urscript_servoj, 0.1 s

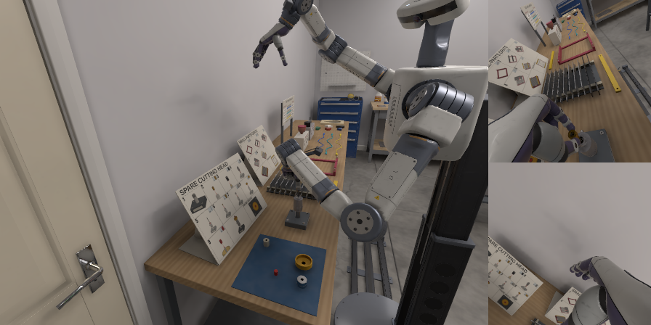R joints 122 12 -77 74 -98 100 -119, 564 3 648, 0 0 -100, 100 0 0, 96, tips 15 -12 123, 21 106 124, 4 106 125, -13 107 122, -28 104 102. L joints 24 27 -31 110 66 -87 -26, 428 76 173, -17 -4 -98, -26 96 0, 4, tips 15 -33 124, 16 -59 125, 7 -45 63, -10 -42 56, -22 -42 51. Torso joints 900. Camera 293 946 630, 37 -85 -37, -93 -37 -5
servoj([2.1213, 0.2120, -1.3414, 1.2946, -1.7189, 1.7450, -2.0828]) # right
rq_move(0) # right
set_thumb([0.015, -0.012, 0.123]) # right
set_index([0.021, 0.106, 0.124]) # right
set_middle([0.004, 0.106, 0.125]) # right
set_ring([-0.013, 0.107, 0.122]) # right
set_little([-0.028, 0.104, 0.102]) # right
servoj([0.4260, 0.4751, -0.5386, 1.9237, 1.1521, -1.5206, -0.4529]) # left
rq_move(245) # left
set_thumb([0.015, -0.033, 0.124]) # left
set_index([0.016, -0.059, 0.125]) # left
set_middle([0.007, -0.045, 0.063]) # left
set_ring([-0.010, -0.042, 0.056]) # left
set_little([-0.022, -0.042, 0.051]) # left
set_torso([0.900])

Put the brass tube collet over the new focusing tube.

servoj([0.4189, 0.4752, -0.5419, 1.9168, 1.1466, -1.5108, -0.4626]) # left
rq_move(255) # left
set_thumb([0.016, -0.042, 0.121]) # left
set_index([0.017, -0.050, 0.123]) # left
set_little([-0.021, -0.042, 0.051]) # left
